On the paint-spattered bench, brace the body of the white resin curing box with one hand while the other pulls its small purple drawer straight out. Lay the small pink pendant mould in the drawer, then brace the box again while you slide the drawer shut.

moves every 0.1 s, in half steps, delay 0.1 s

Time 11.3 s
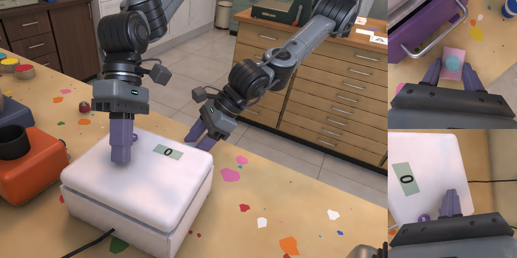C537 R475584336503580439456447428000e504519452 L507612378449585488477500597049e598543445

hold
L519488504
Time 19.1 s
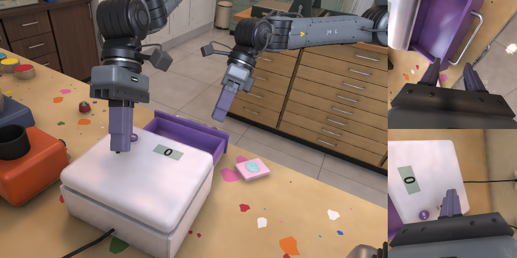C537 R475578337503580440455447428000e505521454 L524595386466584459501544590053e629545439

L555502439531472525500e478508597
L556502436531470525510e442504587
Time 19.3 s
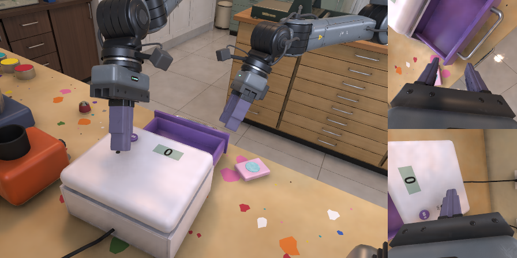C537 R475578337503580440455448428000e505521454 L530595380461585465487533594064e627545450

L558508435534468525500e406498565
L556514441534470523500
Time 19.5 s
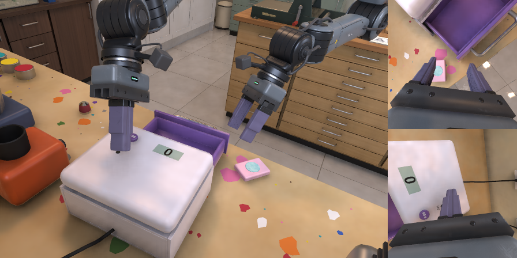C537 R475578337503580440455448428000e505521454 L536596373457585471473519594074e617545458

L541522461524480515500
L522528478514488507500
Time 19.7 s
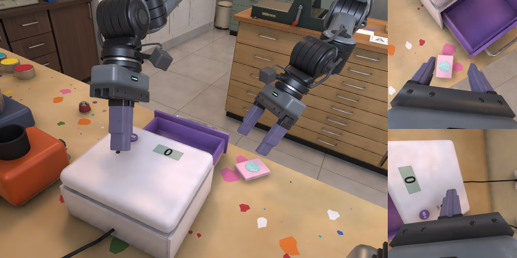C537 R475578337503580440455447428000e505521454 L542597367452585476462504592074e607544458

L511520491
L504506495500500500503
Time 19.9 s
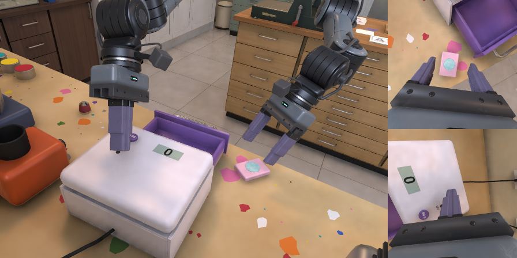C537 R475578337503580440455447428000e505521454 L544601365452585479459499591074e605544457

hold
L500500500500500500500
